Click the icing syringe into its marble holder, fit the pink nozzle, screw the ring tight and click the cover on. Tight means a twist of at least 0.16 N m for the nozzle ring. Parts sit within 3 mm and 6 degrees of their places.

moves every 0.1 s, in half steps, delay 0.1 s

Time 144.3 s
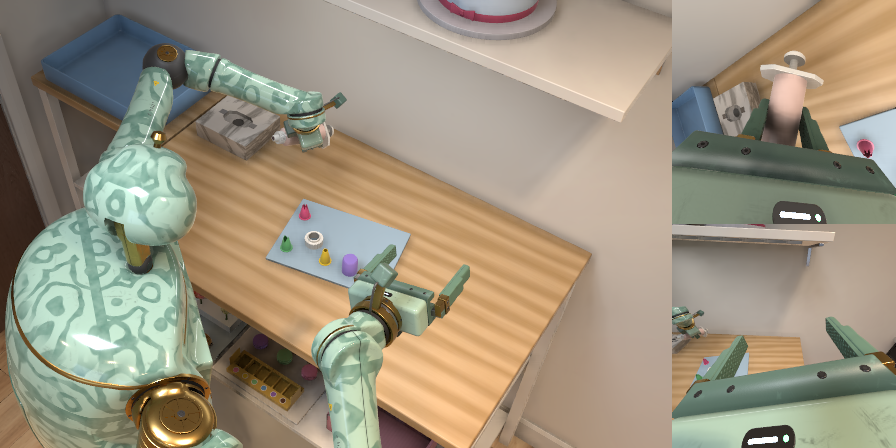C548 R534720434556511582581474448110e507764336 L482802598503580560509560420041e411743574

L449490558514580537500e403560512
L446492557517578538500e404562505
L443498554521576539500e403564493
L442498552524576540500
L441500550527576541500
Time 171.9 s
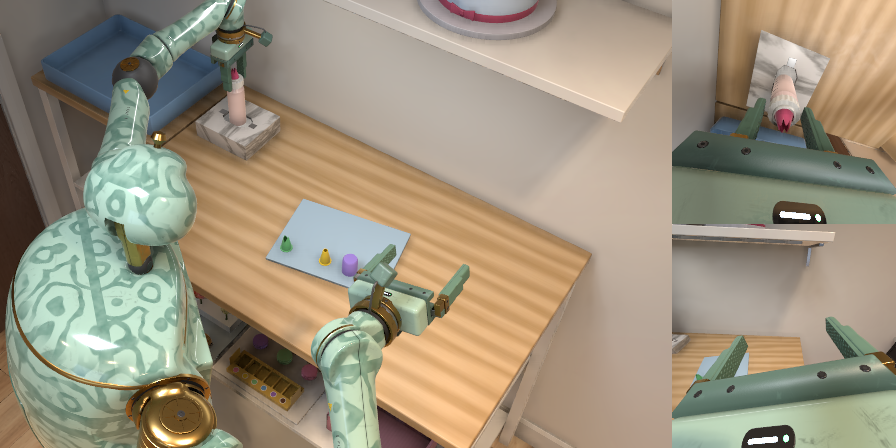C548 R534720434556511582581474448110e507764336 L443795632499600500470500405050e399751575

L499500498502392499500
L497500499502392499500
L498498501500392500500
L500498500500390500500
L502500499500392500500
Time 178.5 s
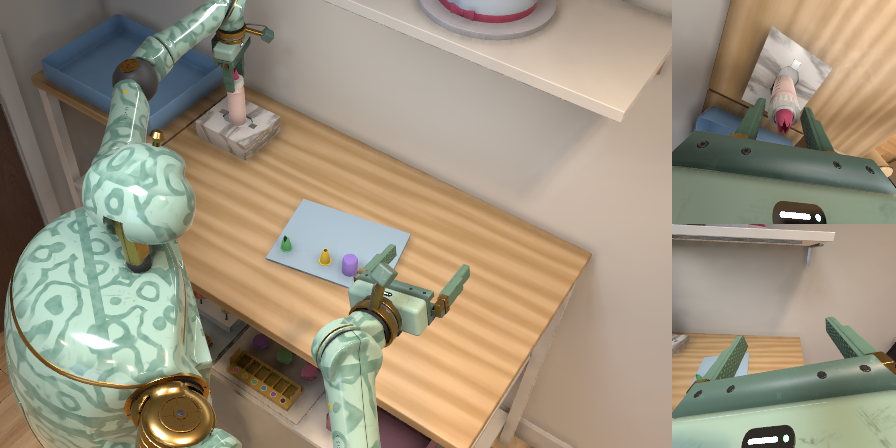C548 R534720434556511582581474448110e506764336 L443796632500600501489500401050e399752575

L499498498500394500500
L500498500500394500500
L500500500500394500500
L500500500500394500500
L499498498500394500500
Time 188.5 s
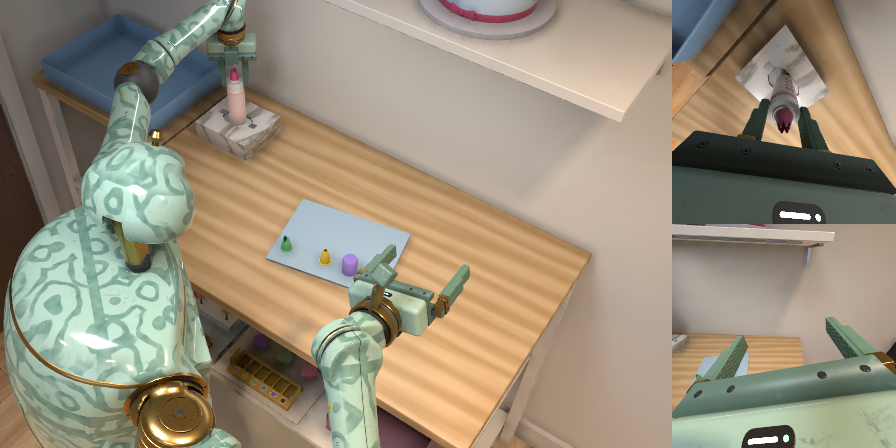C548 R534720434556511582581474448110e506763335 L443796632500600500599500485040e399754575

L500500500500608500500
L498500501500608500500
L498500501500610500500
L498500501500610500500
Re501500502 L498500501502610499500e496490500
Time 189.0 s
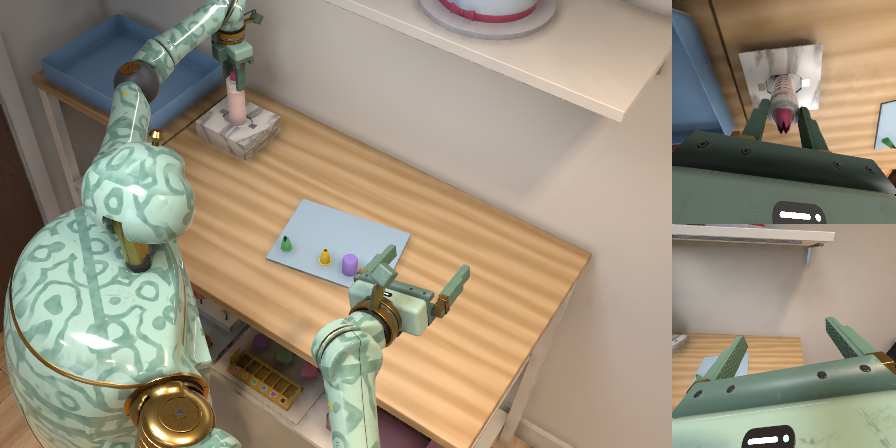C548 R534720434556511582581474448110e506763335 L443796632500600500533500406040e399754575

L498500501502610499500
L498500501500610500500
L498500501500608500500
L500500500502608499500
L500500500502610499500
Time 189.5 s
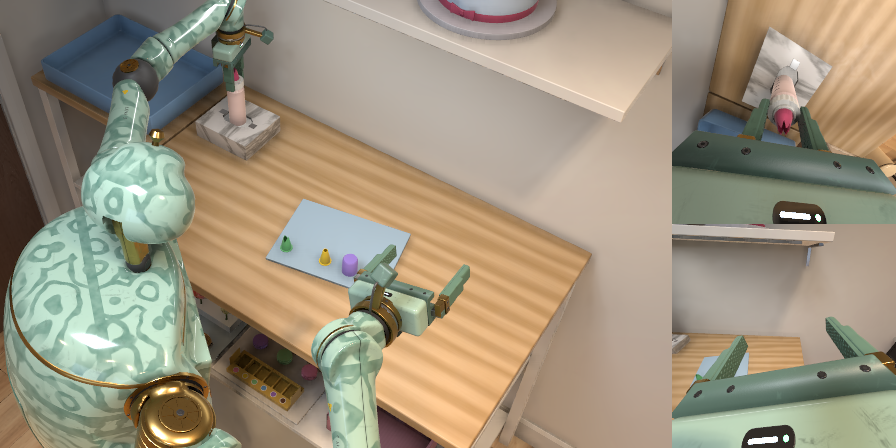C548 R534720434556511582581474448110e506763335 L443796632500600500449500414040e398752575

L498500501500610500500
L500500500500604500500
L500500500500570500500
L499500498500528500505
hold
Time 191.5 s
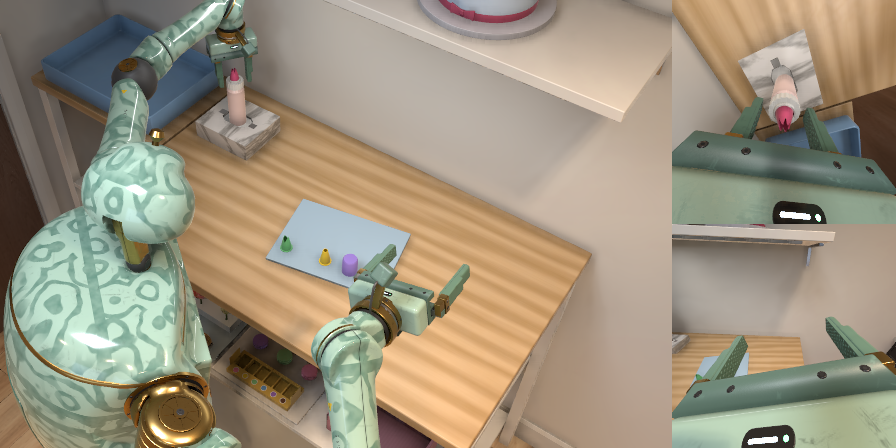C548 R534720434556511582581474448110e506763335 L443792632502600500407502463057e398751575

L519426468496476486500
L533454442496474486500
L545488414496474486500
L552508400496474486500
L553512398494474485500
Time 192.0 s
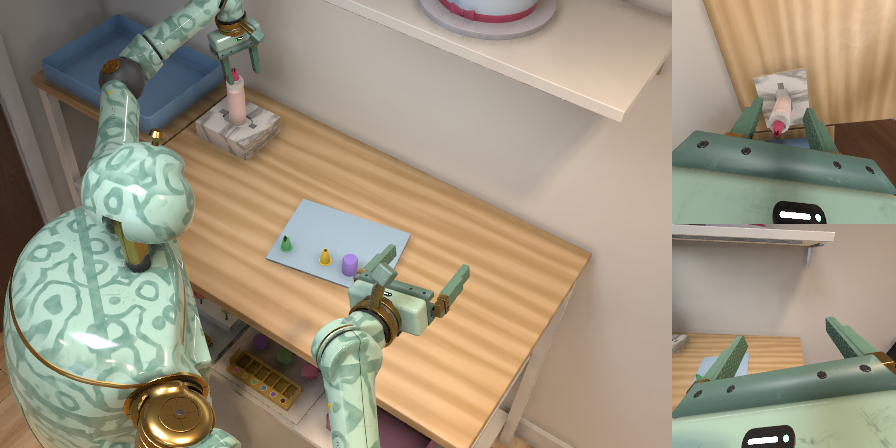C548 R534720434556511582581474448110e506763335 L454783612515599500420512441057e390753574

L553516398492476486500
L553518398492476486500
L553522398492476486500
L551526399489476485500
L551530399489476485500
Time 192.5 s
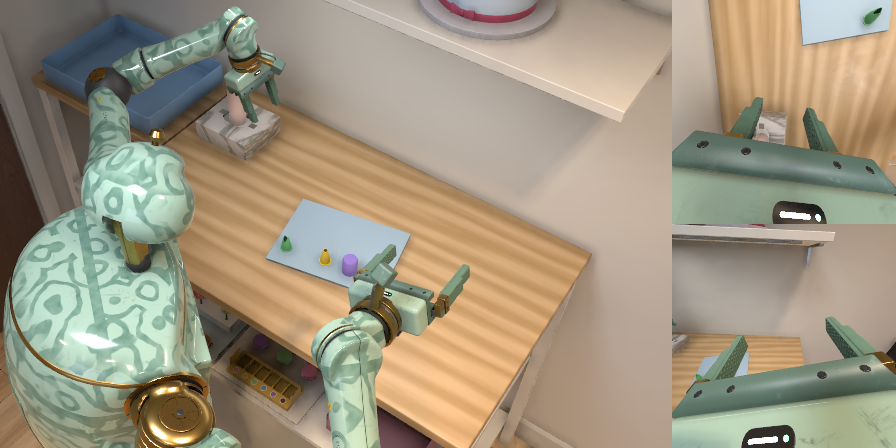C548 R534720434556511582581474448110e506763335 L466788589526597499435516426057e384757573

L552532400489476485500
L552532400489476485500
L552532400487476486500
L552532400487478486500
L551534399487478486500
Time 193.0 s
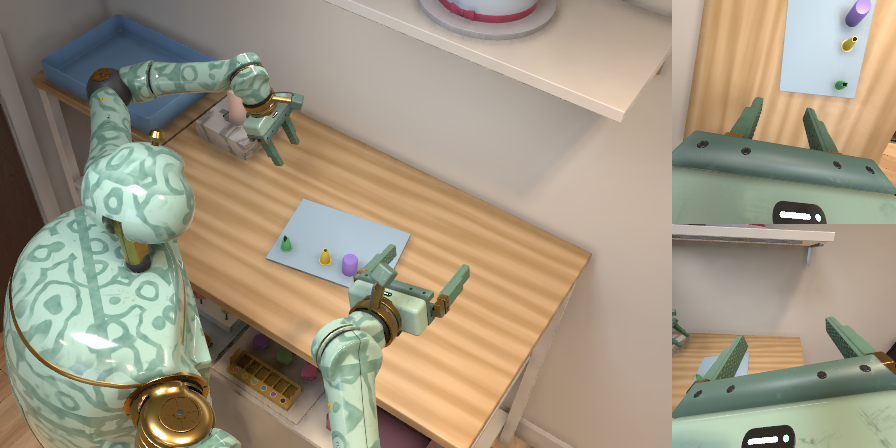C548 R534720434556511582581474448110e506763335 L479796563538593497455516412057e387757574

Re500498500 L551534399487478486500e543488507
L552534400485478487500
L552532400485478487500
L550534399485478487500
L550534401485478487500
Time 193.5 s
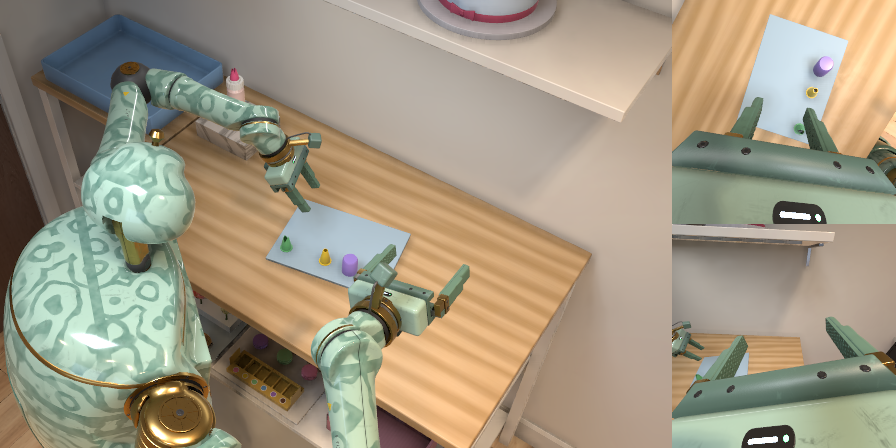C548 R534720434556511582581474448110e506763335 L492805538549587497475510404057e402754575

L549538404485480487500
L548548420486482489500e588508492
L543556439487486490500
L533552466490492493500
L520542485496496495500
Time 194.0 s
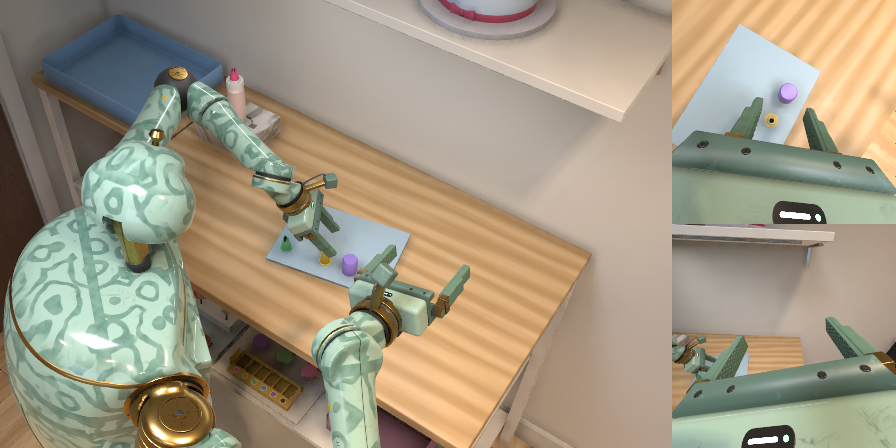C548 R534720434556511582581474448110e506763335 L504818520557582495490501400057e422757574

L509524496
hold
hold
hold
L508516499498498501500
L519532498
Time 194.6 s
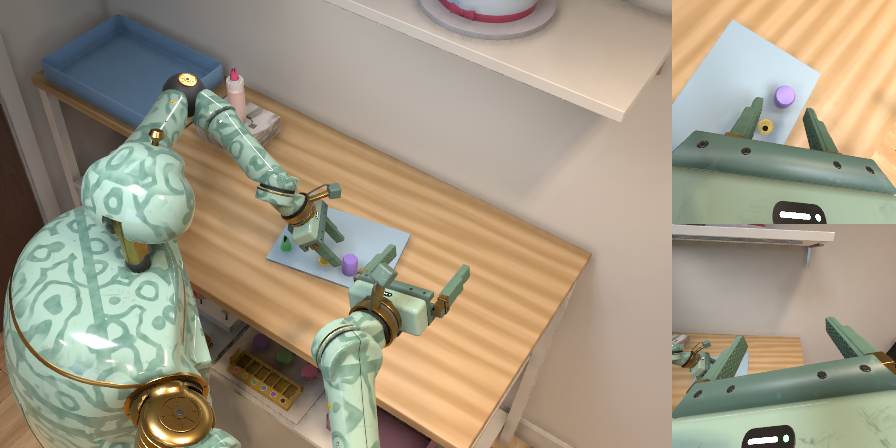C548 R534720434556511582581474448110e506763335 L505820520558581495491500400057e424759573

L525542498
L528540499
L523534498
L519524498
L508514499
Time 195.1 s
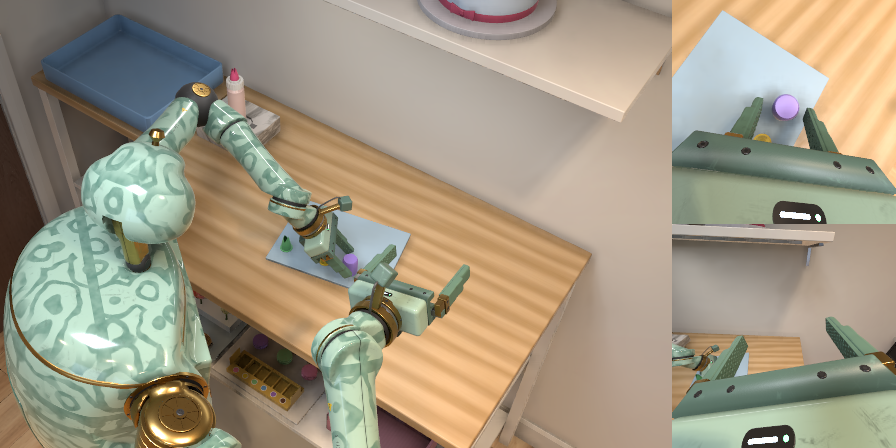C548 R534720434556511582581474448110e506763335 L512830519558581495492500400057e431764571

L502504499
hold
hold
L500498500500500500466
hold
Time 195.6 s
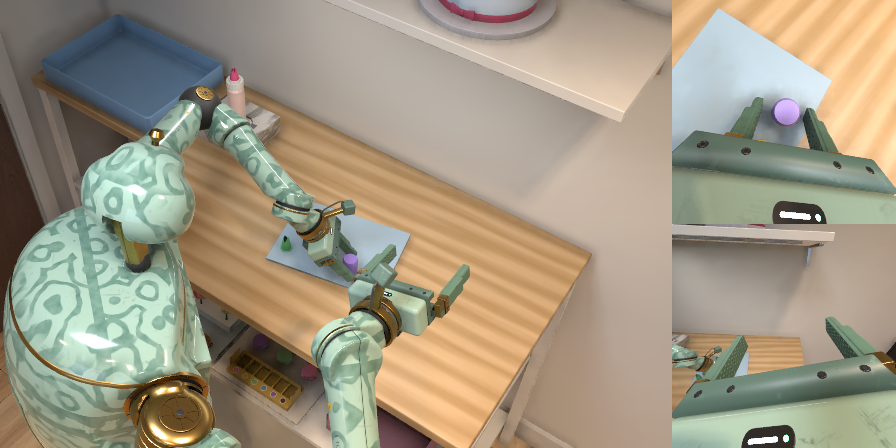C548 R534720434556511582581474448110e506763335 L513831519558581495492500400040e431765571

hold
hold
L498486501e499486503
L496460502e493472505
L489436514500496500500
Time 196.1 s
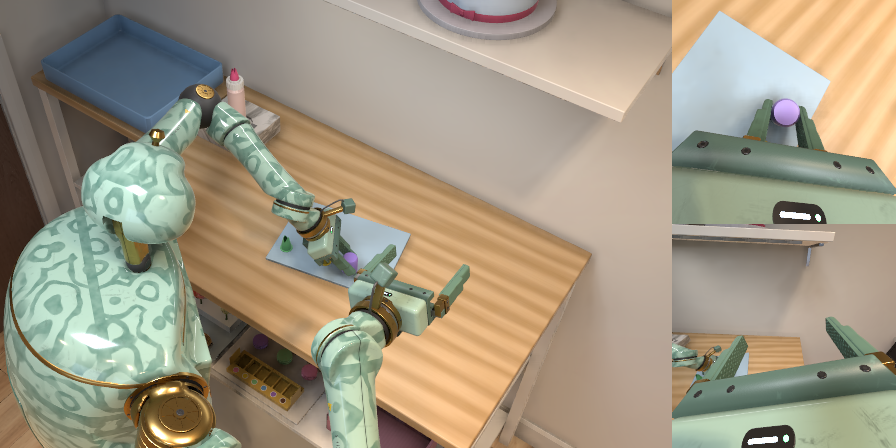C548 R535720434556511582581474448110e506763335 L512826520558581495492500400033e430762571

L475420533501490502500
L458422558499484503500
L445436579497480503500
L438448588498476505500
L436452592500476504500
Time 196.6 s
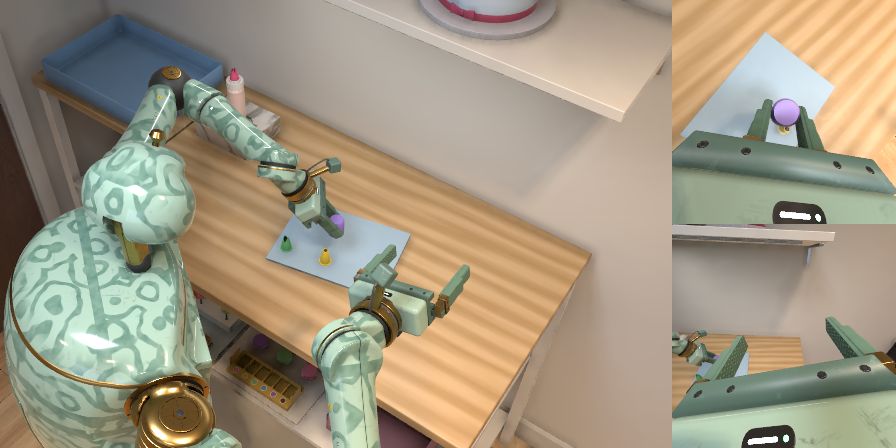C548 R534720434556511582581474448110e506763335 L500808537556583504508499400033e411755575

L436452592500476504500
L434452593500474504500
L434452593500474504500
L434452593501474502500
L434452593501474502500
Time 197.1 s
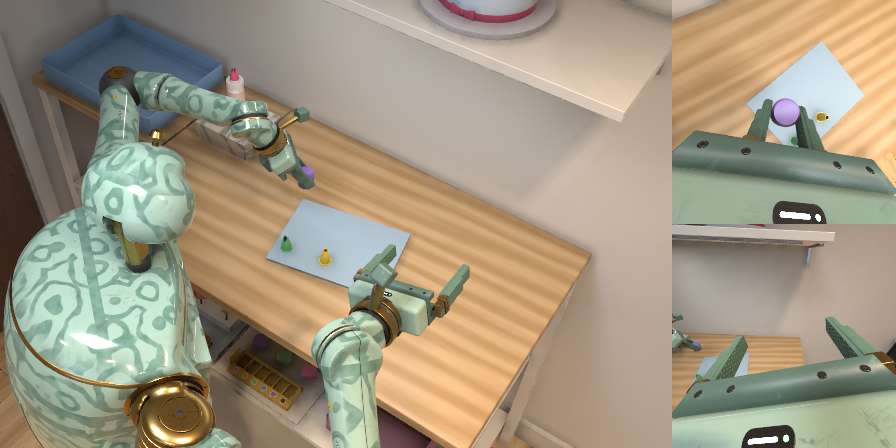C548 R534720434556511582581474448110e506763335 L485797559552584514528498404033e387757574

L435452594501474502500
L435454594501474502500
Re499500498 L433454595501474502500e453522482
L431458596503474501500
L431462596502474499500
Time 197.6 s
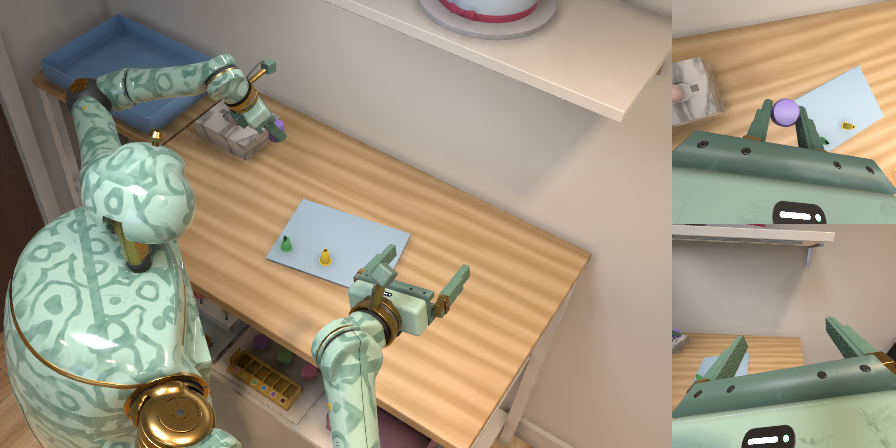C548 R534720434556511582581474448110e506763335 L468785583548584525549499413033e373762569

L430470599502474499500
L428474599502474499500
L426480600504472498500e476514484
L426484600504472498500
L428490600504474498500
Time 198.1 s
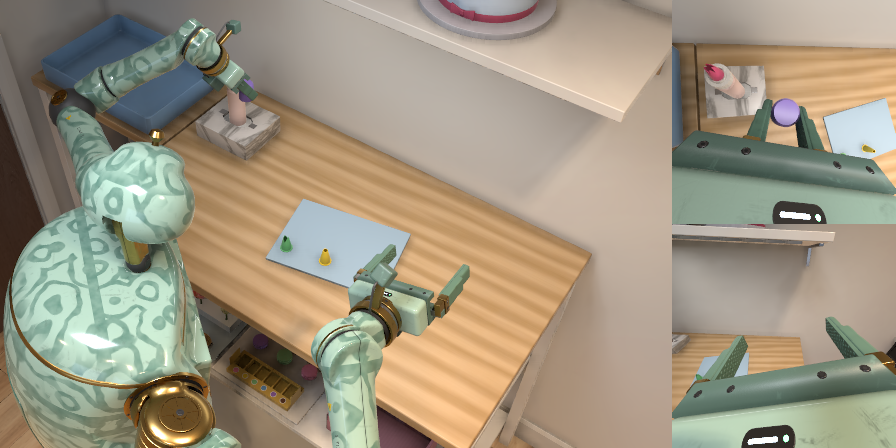C548 R534720434556511582581474448110e506763335 L450779608542583537567498426033e365765565

L434496593504476498500
L444498577504480498500
L457500556504486498500e496506495
L474500535502490499500e500504500
L488500516e503504501
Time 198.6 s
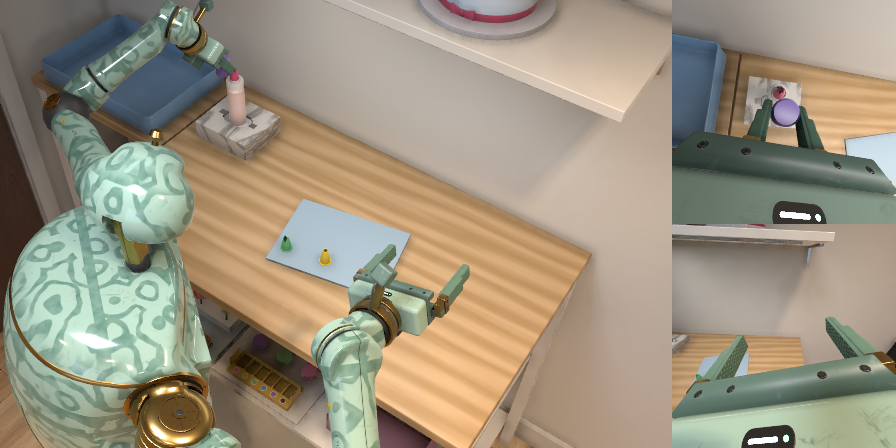C548 R534720434556511582581474448110e506763335 L438778625538581544578498437033e363766564

hold
hold
hold
L511502510
L523504523
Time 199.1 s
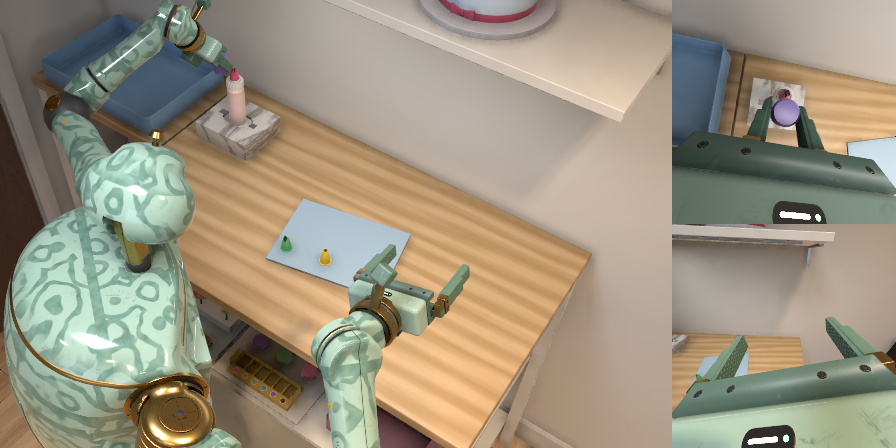C548 R534720434556511582581474448110e506763335 L438779627537582544578498438033e364766564

L527508527501502502500
L524512524
L517516519
L510522513502500499500
L505528507
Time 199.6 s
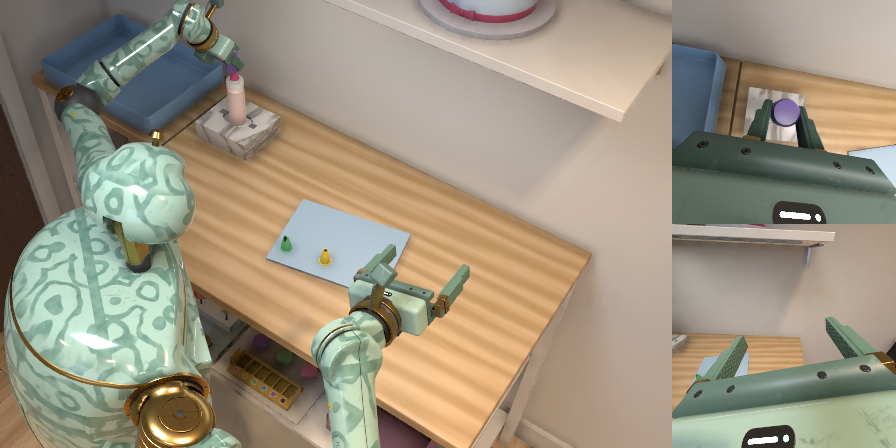C548 R534720434556511582581474448110e506763335 L444783633537582544577499437033e369763567

L500530500
L497528499
L497524499
L500522500
L501520502
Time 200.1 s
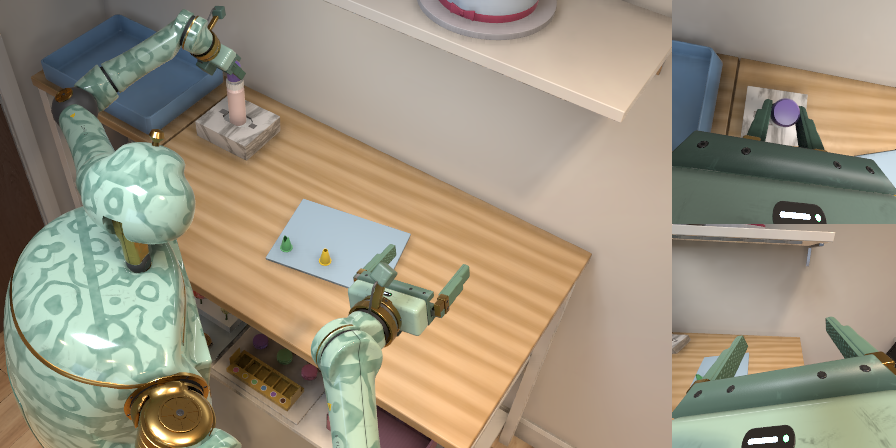C548 R534720434556511582581474448110e506763335 L444790633537581545577499437033e367765566

L502522504
L502530505
L502532505
hold
hold
L501514502
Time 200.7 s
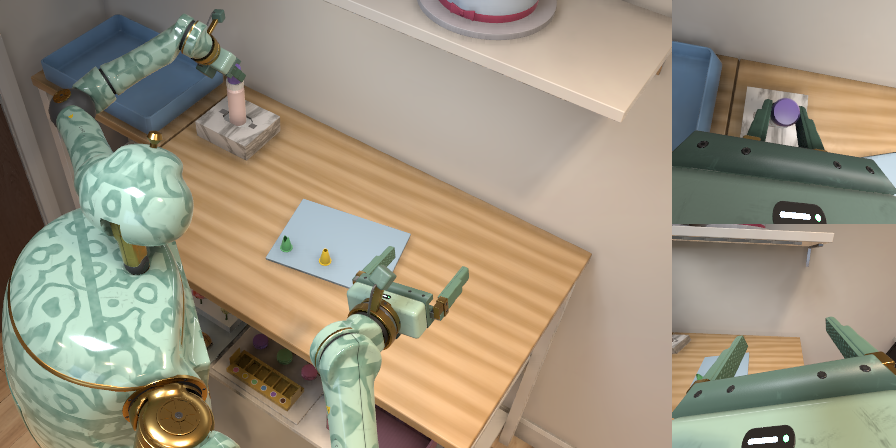C548 R534720433556510582581474448110e506763335 L444790633538580546577500437033e367765566

L499500498
L499496498
hold
hold
hold
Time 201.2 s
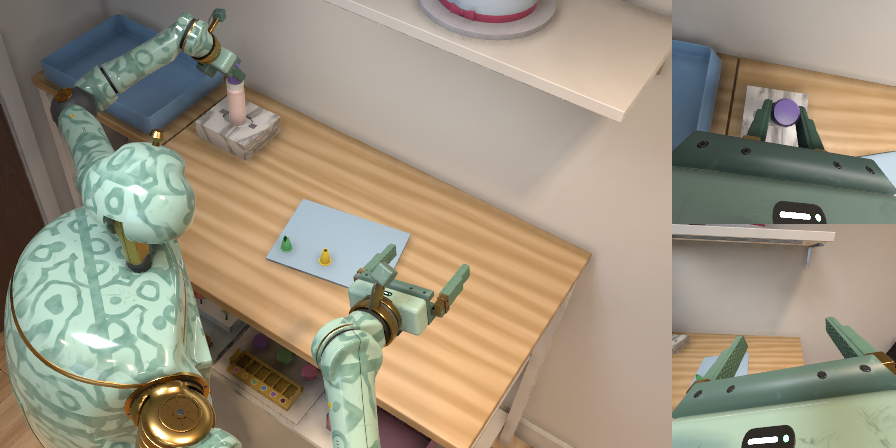C548 R534720434556511582581474448110e506763335 L444790633537581545577500437033e367764566

L501496497497500499533
hold
hold
hold
L498496501
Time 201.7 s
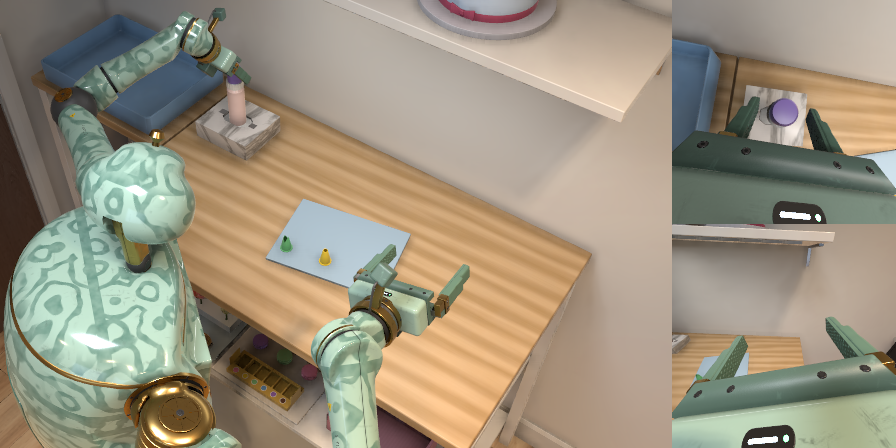C548 R534720434556511582581474448110e506763335 L444790632538582544577499437066e367764566

L497480497e502504499
L491458491e503502501
L480438485e497500499
L463430481
L437444475
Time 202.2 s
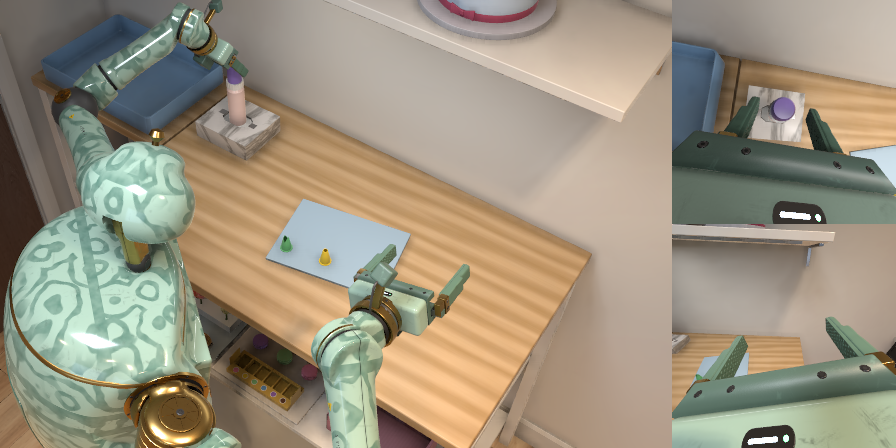C548 R534720434556511582581474448110e506763335 L440778630538581544577498437066e367764566

L418462473
L414474473
L422482477e460516469
L442488482
L460492489
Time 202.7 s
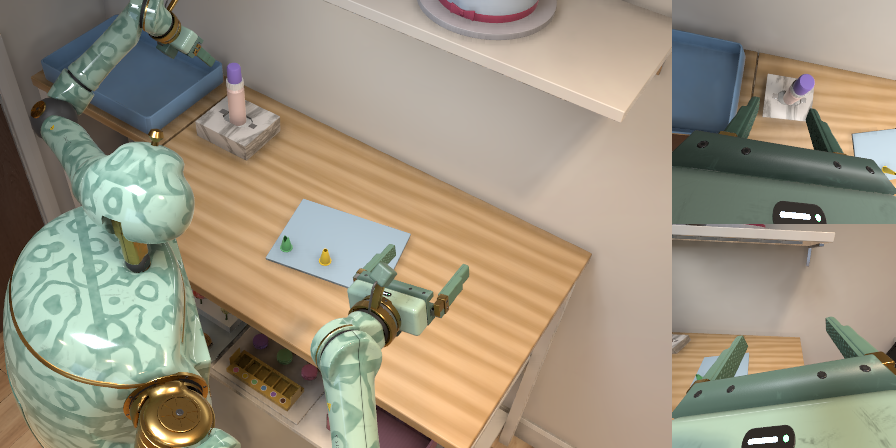C548 R534720434556511582581474448110e506763335 L422772624538581544577498437066e356768559

L480496494501500502500
hold
hold
hold
hold
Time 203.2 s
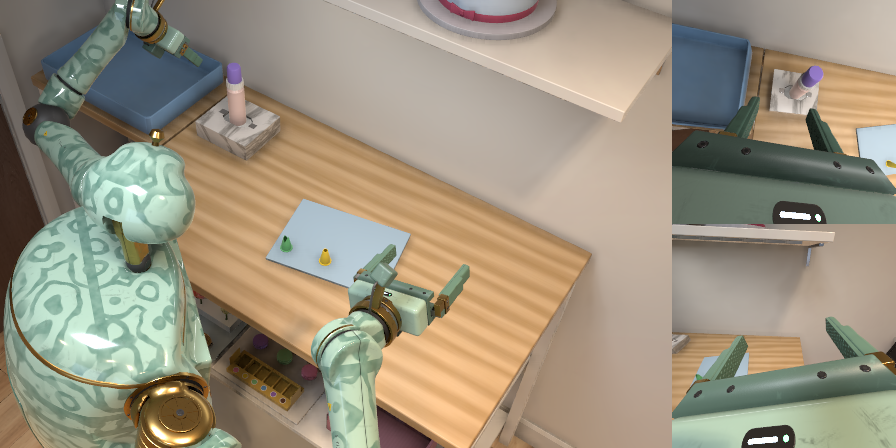C548 R534720434556511582581474448110e506763335 L418771623537581545577499437066e355768557

hold
hold
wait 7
L497500499
hold
hold
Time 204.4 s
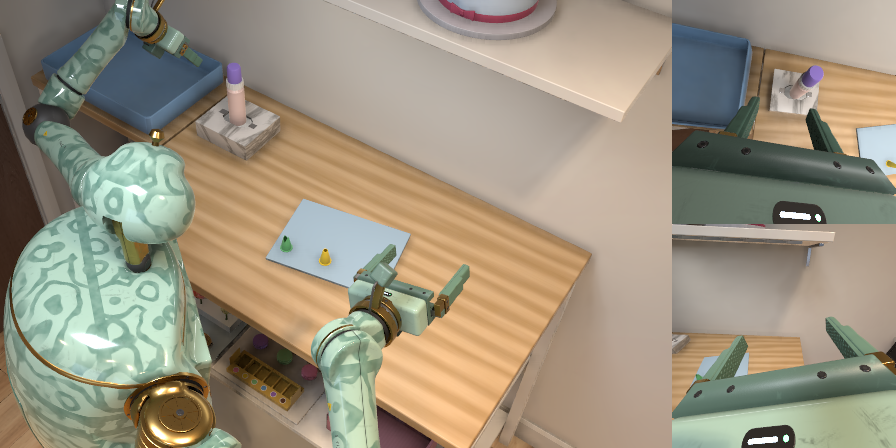C548 R534720434556511582581474448110e506763335 L418771623537581545577499437066e354768557

done
